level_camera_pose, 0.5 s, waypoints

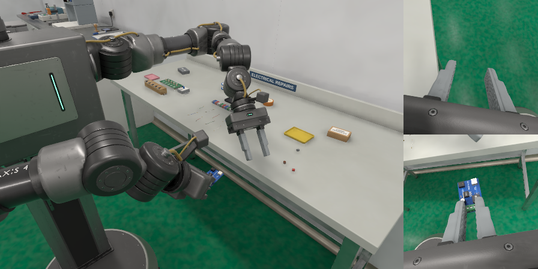R -3 405 451, 43 64 63, 79 8 -61, 14. L 142 426 568, 24 73 -65, -94 1 -34, 42. Camera 538, -1 54 84, 100 2 0
R499601363543564563579508439014 L536607392524573435406501466042

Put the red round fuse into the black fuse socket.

R499601363543564563579508439000 L549617401559568456439502421042
